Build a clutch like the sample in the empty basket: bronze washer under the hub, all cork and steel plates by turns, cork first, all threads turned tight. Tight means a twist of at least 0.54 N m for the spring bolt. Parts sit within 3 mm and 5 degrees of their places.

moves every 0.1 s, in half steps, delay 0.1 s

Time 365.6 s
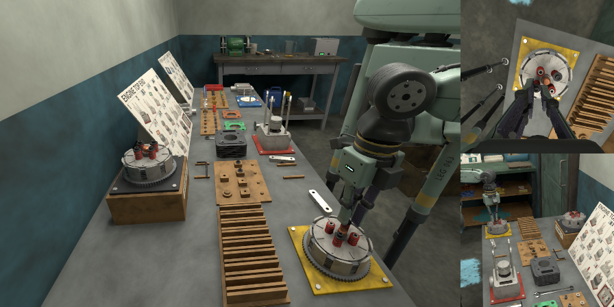C531 R559581329500600500410500456012e647523311

R500502500500446500500
hold
hold
R500500500500500500488
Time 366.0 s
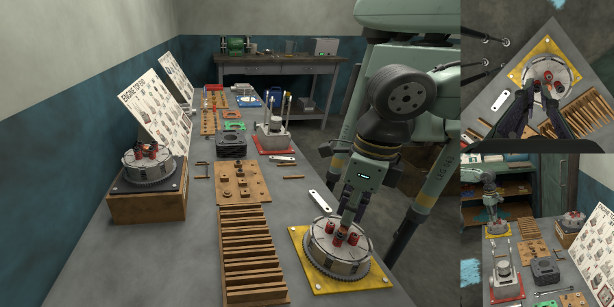C531 R559582329501600500439500421012e648518313

hold
hold
hold
hold
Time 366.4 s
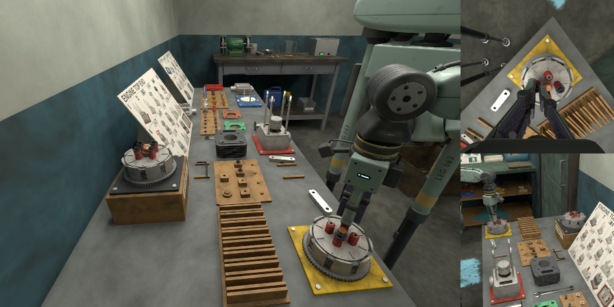C531 R559582329501600500439500421006e648518313

hold
R500500500500504500500
R500498500500536500500
R500498500500578500500
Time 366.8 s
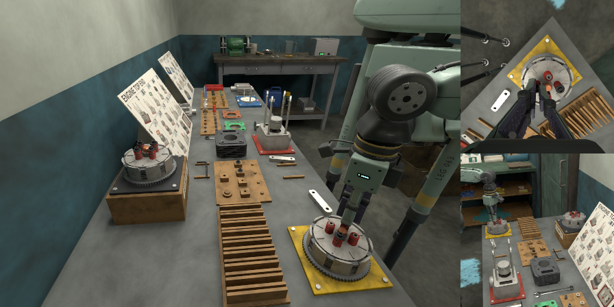C531 R559582329501600500438500421005e648518313

R498498501500600500500
R498498501500606500500e491554474
R498498501500606500500
R501498502500606500500
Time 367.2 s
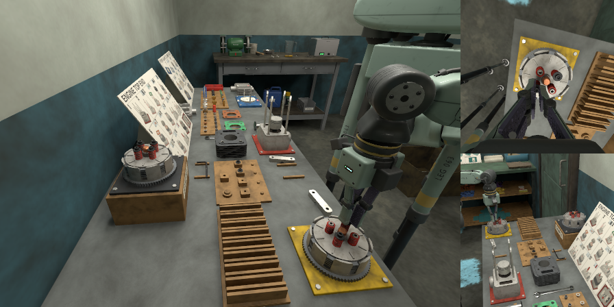C531 R559582329500600500402500479005e646529308

R501500502500606500500e492526491
R501500502500608500500e499506498
R501500502500608500500e500494503
R500500500500606500500e500492503
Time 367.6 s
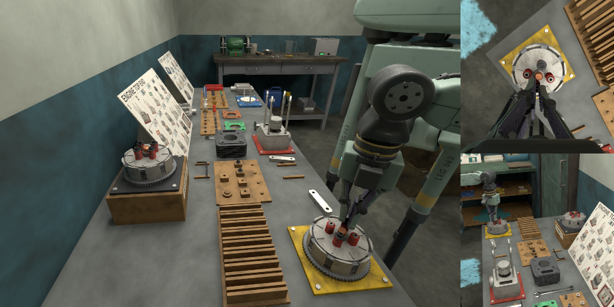C531 R559582330500600500417500556005e644536305

R500500500499608498500e498492501
R500500500500606500500e497502500
R502500499500608500500e497506500
R502500499500610500500e503496503
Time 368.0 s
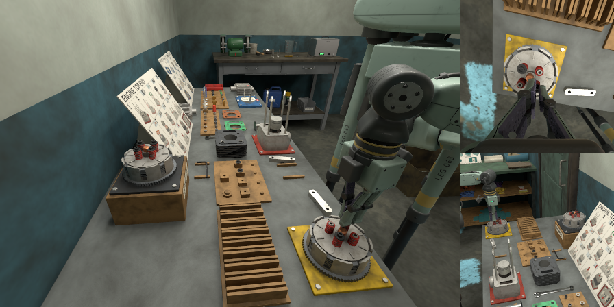C531 R559582330500600500482500598005e645536305

R502500499500606500500e500502500
R502500499500606500500e501498502
R500500500500608500500e499504498
R500500500500608500500e500500500
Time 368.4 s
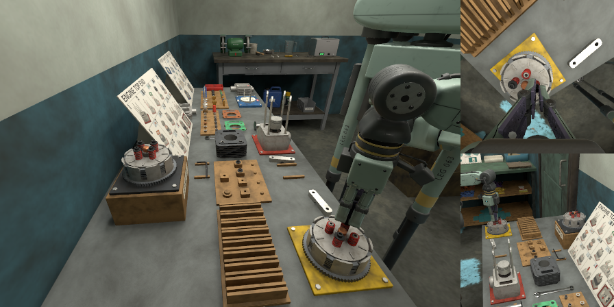C531 R559582330500600500559499580005e645536305

R502500499500610500500e501498502
R502500499500608500500e501498502
R499500498500606500500e504492502
R499500498500608500500e499502498
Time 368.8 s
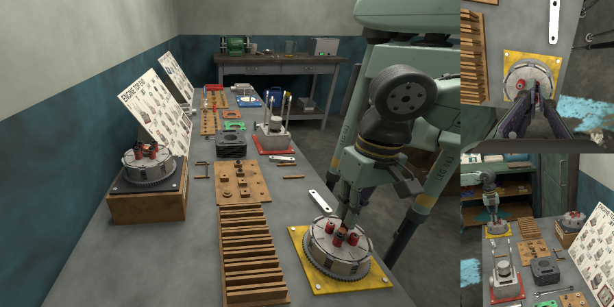C531 R560582329500600500599499513005e645536305

R499500498500606500500e502502499
R499500498500604500500e497508497
R500500500500572500500
hold
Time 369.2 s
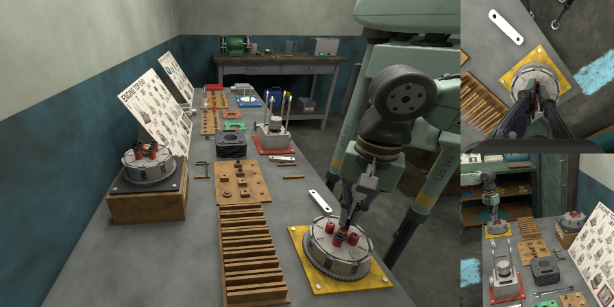C531 R560582329501600500578499437005e645537305

hold
hold
R500500500500502500514
hold
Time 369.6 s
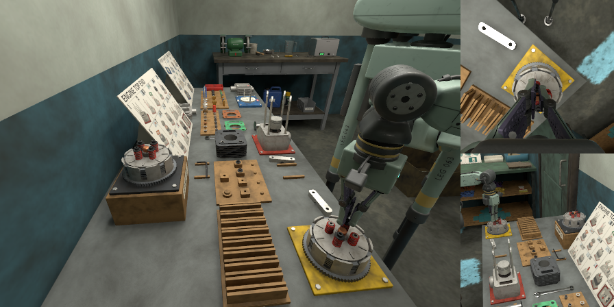C531 R560582329501600500570499429005e644538305

hold
hold
hold
hold
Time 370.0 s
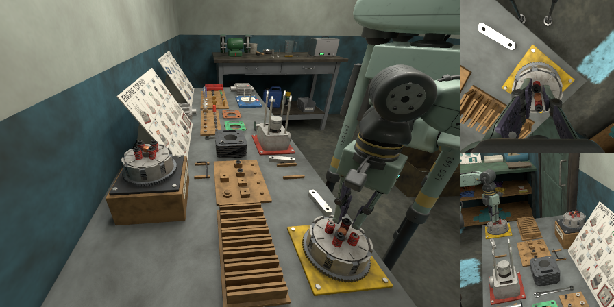C531 R560582329501600500569500428020e644538305

R494494505
R480478523
R460470542500484500500e447446490
R441480564500444500500e425416496
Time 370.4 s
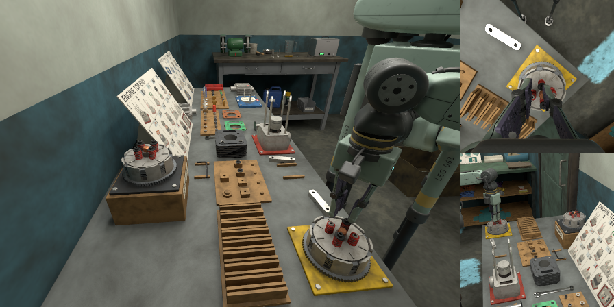C531 R556579332501600500570500429020e641536304

R430492578500412500500e412400505
R429498580501404502500e407402517
R432500577501406502500e400432512
R436504576501408502500e392474500
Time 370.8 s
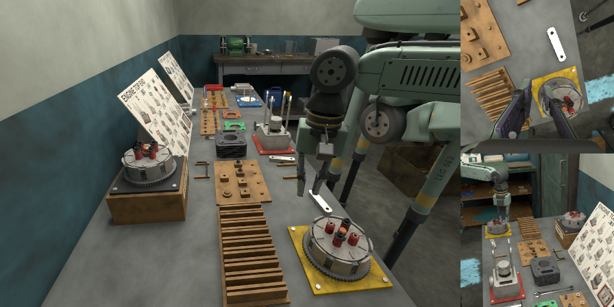C531 R541577348501600499599499483020e623516305

R434510580501404502500e379502494
R438516582501406502500e377518498
R441522585501404502500e368540500
R441526588500402503500e366546510
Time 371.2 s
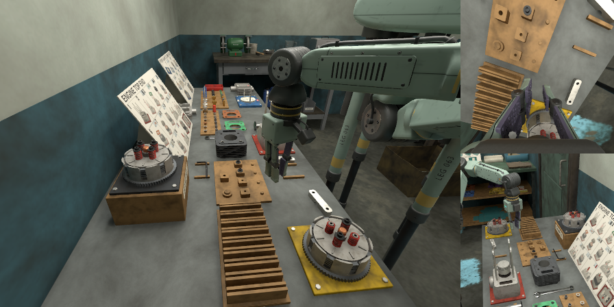C531 R528580366501600500586499552020e597513304

R441528585500402503500e368552521
R443528584501400502500e376554530
R445526584501398502500e392530543
R453524572500416500500
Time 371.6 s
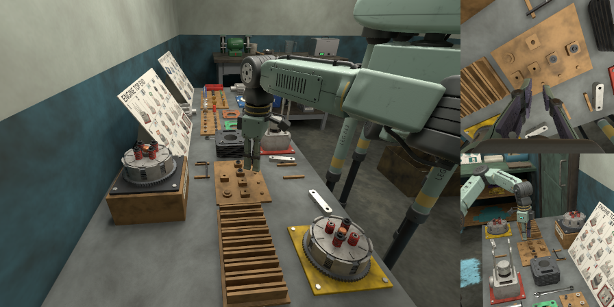C531 R515586384501600500528500596020e568524308

R461518559501440502500e437502543
R476510536501468502500e463510524
R489506515501488502500e484510509
hold
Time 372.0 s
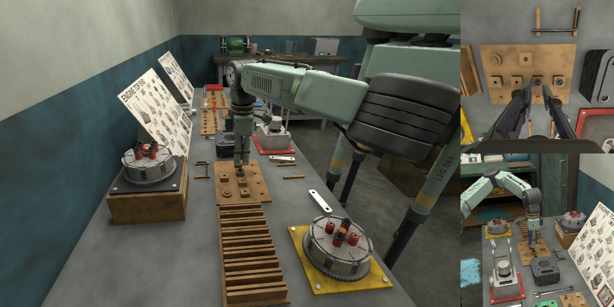C531 R507589395501600500490500600020e553525317

hold
R500516500
R501532502500500503500
R501536502
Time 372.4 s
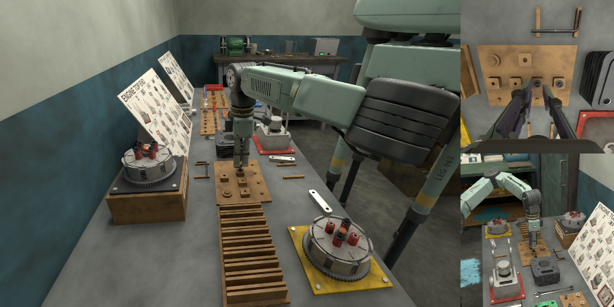C531 R507592396500600500490500599020e552527317

R502528499
R500514500
hold
hold
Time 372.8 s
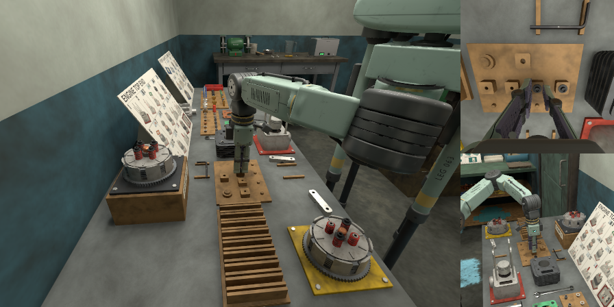C531 R508597396499600500490500599020e552529317

R500500500
R500500500500500500480
hold
hold
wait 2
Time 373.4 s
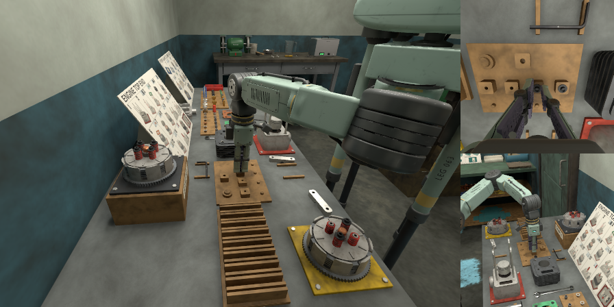C531 R508597396499600500490500599010e551529317

hold
hold
R500492500
R499482498
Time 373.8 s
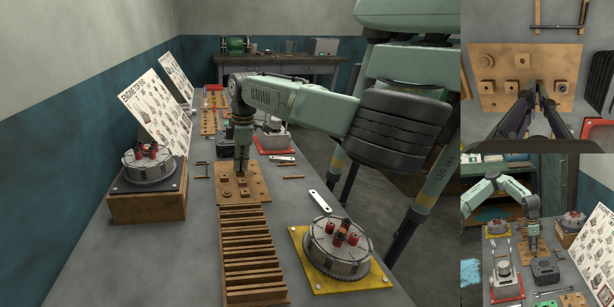C531 R508596396499600500490500599004e551529317

R499470498e507482502
R502458496500496500500e511476501
R511444482500480500500
R511458482500480500500
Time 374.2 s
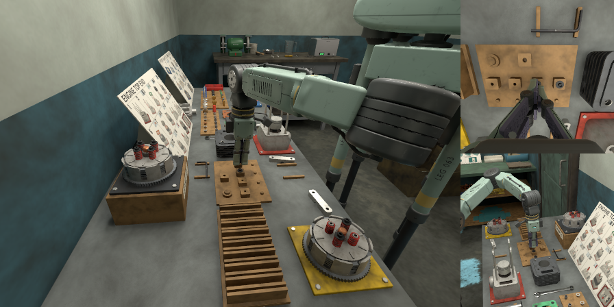C531 R508590395499600500489500599000e553526317

R506484492
hold
R500502500500500500520
R497514505500506500500
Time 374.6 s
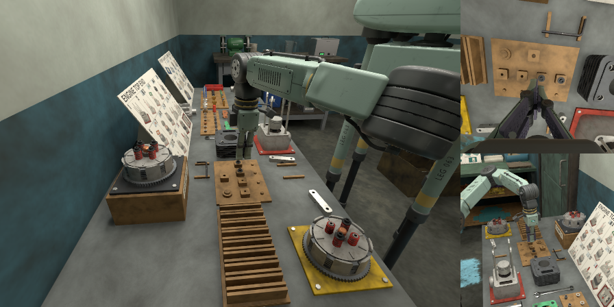C531 R509585393499600500480500598000e556523315

R492536512500514500500
R490544513500514497500
R495538510500510497500
R497532505500506500500
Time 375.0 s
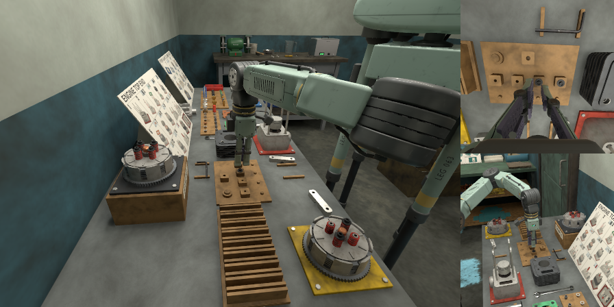C531 R508591395500600500487500599018e553527316

R498528501
R500518500
hold
hold
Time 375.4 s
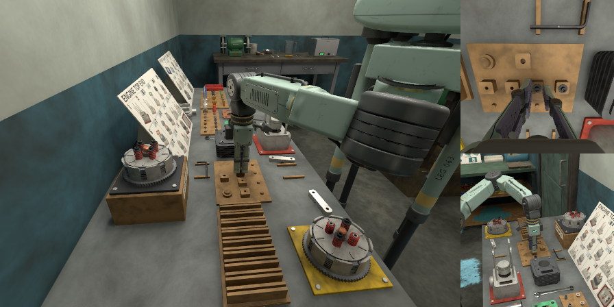C531 R508597395500600500490500599020e551530317

R500500500500500500480
hold
hold
hold
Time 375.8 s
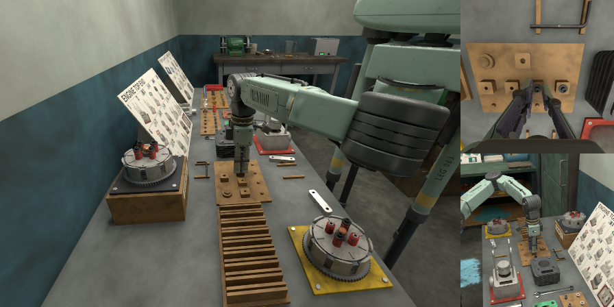C531 R508597395500600500490500599014e551530317

hold
hold
hold
R500494500
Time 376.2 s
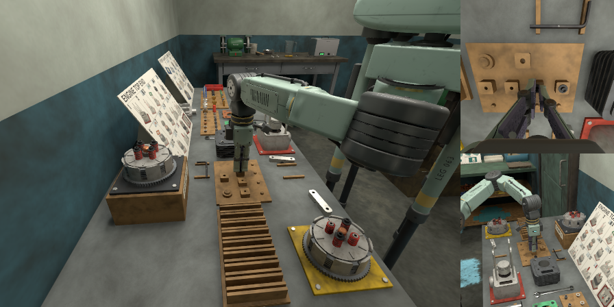C531 R508597396500600500490500599005e551530317

R500484500e506484500
R500472500
R500462500
R508446485500486500500
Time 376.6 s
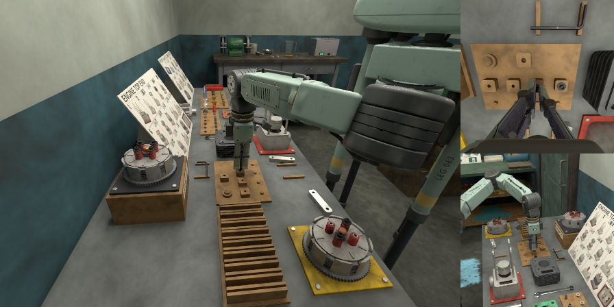C531 R508593396500600500490500599005e552528317

R519430467500464500500
R537438442500436500500e564490461
R552466419500410500500
R560484404502394499500e615494443
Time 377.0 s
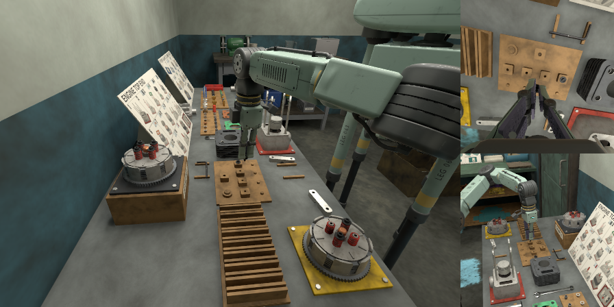C531 R512580389499600500464500593005e561523313

R563486401500388497500e617504449
R561484403500388497500e624502460
R558486402500392497500e634484477
R560486404500392497500e641472492
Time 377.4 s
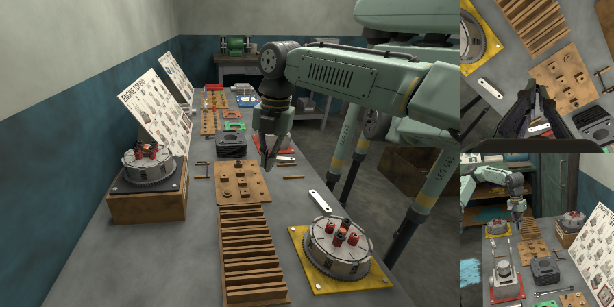C531 R525577368499600501407499538005e587523302

R561486403499390498500
R558486405499392498500
R558486408499398498500
R550494420499420498500
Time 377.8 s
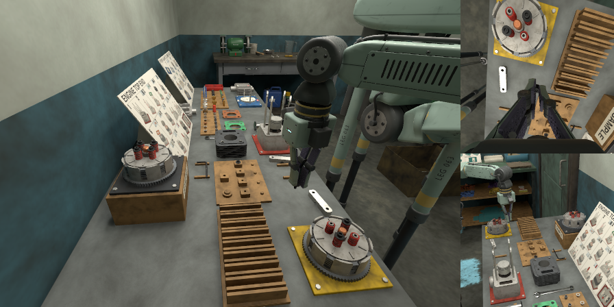C531 R539573347499600500409500458005e618518303

R542506432500442500500
R534518444500466500500
R527526455e542514509
R518522472e521510506
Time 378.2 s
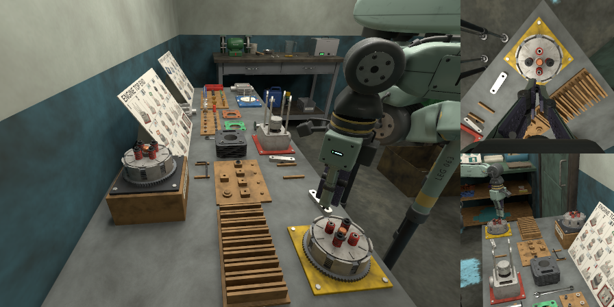C531 R548574332499600501438500422005e636518307

hold
hold
hold
R502510499
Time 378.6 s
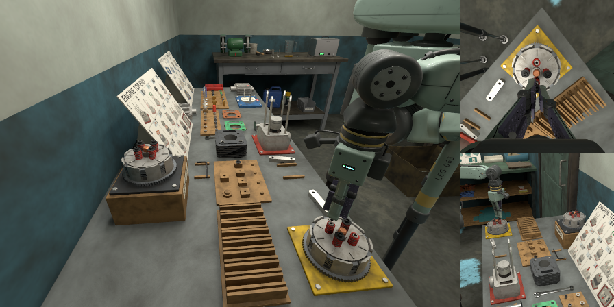C531 R551577328500600500438500421005e639520308

R502518499
R500520500500498500500
R500516500
R500516500
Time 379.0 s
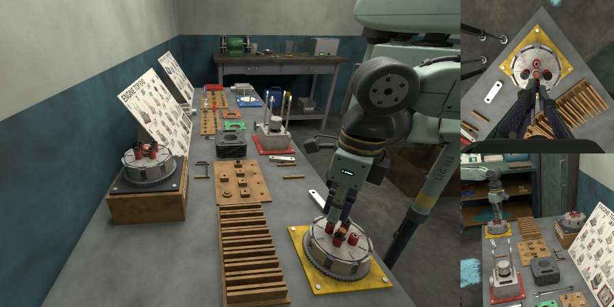C531 R551579328500600500439500421005e639521308

hold
hold
hold
R502508499
R502504499
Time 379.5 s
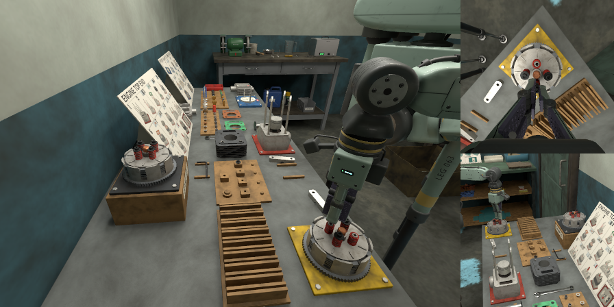C531 R551579328499600500439499421005e639521308

R500500500
R500496500
hold
R501498502
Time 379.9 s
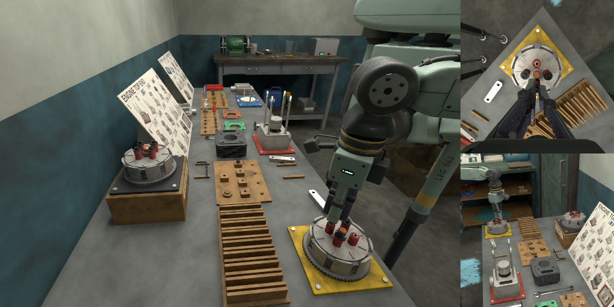C531 R551579328500600500439500421005e639521308

hold
hold
hold
R500502500
R500506500
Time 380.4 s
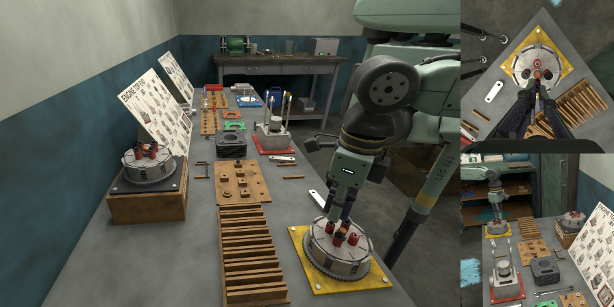C531 R551579328500600500439500421005e639521308

R500508500
R500508500
R500506500
R500506500
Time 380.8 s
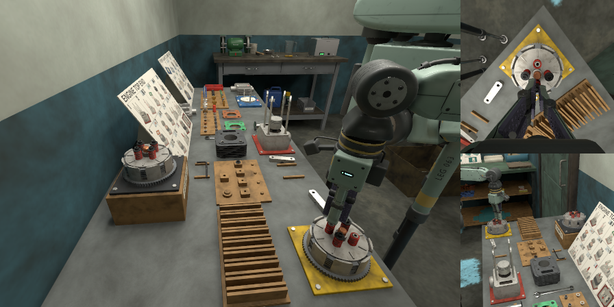C531 R551580328500600500439500421005e639521308

R500506500
hold
hold
R500504500499550498500
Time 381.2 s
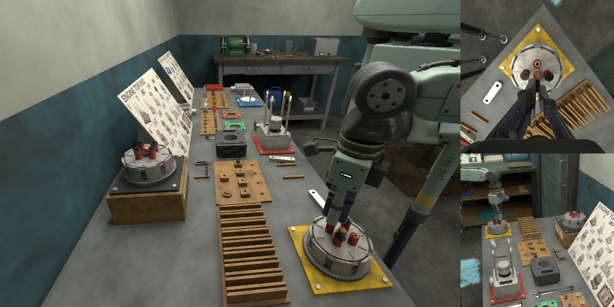C531 R551581328500600500439500421005e639521307

R499506498499598498500e488548476
R499506498500614500500
R500506500500618500500
R500506500499616498500e486546483
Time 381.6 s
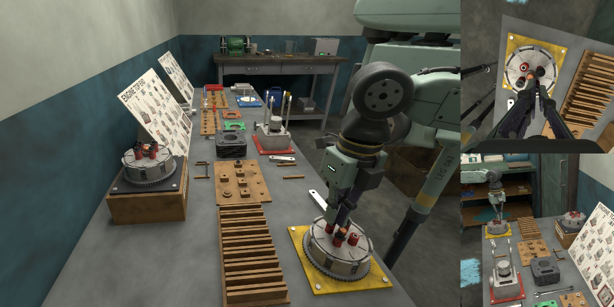C531 R551581328500600500403500477005e637530304

R500506500499618498500e493512495
R500506500499618498500e499510496
R503506500500614500500e502508499
R503506500500618500500e504500502
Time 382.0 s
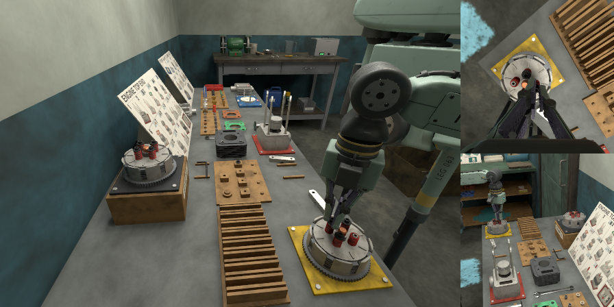C531 R551581329500600500420500560005e635535301

R502506499499616498500e500500500
R502506499499618498500e501496502
R502506499500618500500e503504500
R503506497500618500500e503504500
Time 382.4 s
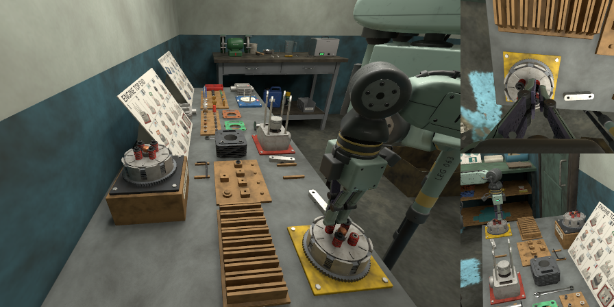C531 R551581329500600500494500600005e636535302

R503506497500618500500e502510499
R502506499499616498500e503498500
R502506499499618498500e500498500
R503506497500616500500e504500502
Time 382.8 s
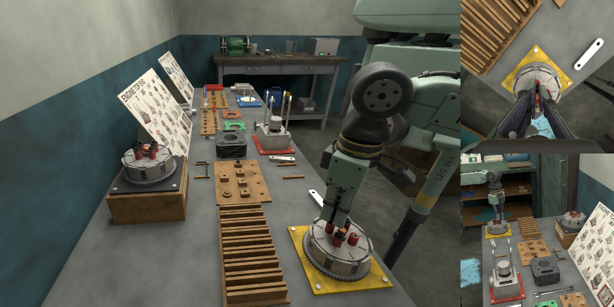C531 R551581329501600500573500569005e636536302

R502506496500618500500e505496503
R500506497500618500500e503502500
R500506497500616500500e499508498
R500506497500616500500e497512497
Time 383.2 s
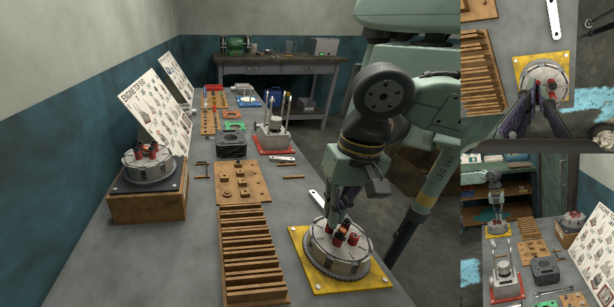C531 R551581329500600500599500489005e636535302

R500506497500618500500e501498502
R500506497498616501500e498502501
R500506497498610501500e503496503
R499506498499568498500e501490502
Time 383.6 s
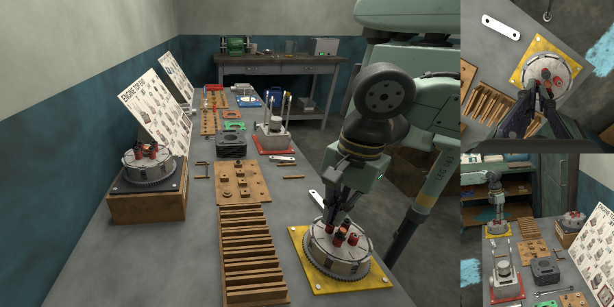C531 R551581328500600500555500417005e636536302

hold
hold
R502506499
R500500500
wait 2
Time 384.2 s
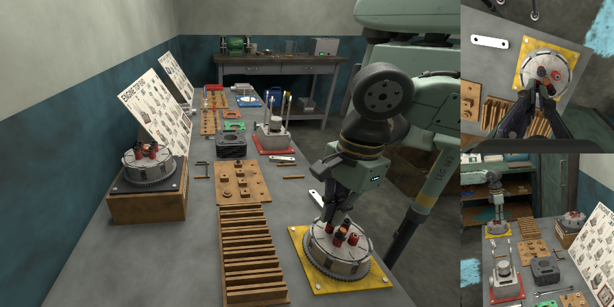C531 R551581328501600500538500407005e636535302

hold
R500500500500500500510
R500500500500500500506
hold
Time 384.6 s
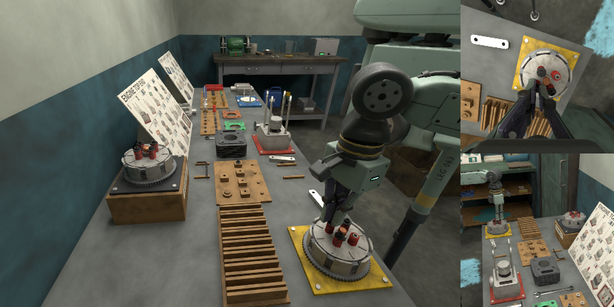C531 R551581328501600500538500407006e636535302

hold
R500500500500498500500
R500500500500462500500
R502498499500416500500e514456517
